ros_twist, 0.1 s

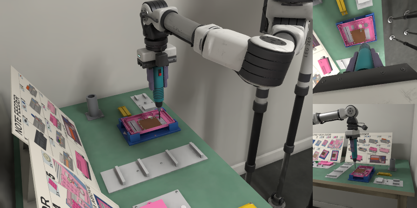R 597 -174 185, 0 -1 -100, -99 11 0, 35. Base. Camera 1020 557 581, -43 -76 -48, -86 51 -5

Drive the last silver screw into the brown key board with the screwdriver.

twist: {linear: {x: -0.007, y: 0.005, z: -0.026}, angular: {x: 0.00, y: 0.00, z: 0.00}}
gripper: {position: 0.025}
cmd_vel: {linear: {x: 0.000, y: 0.000}, angular: {z: 0.00}}
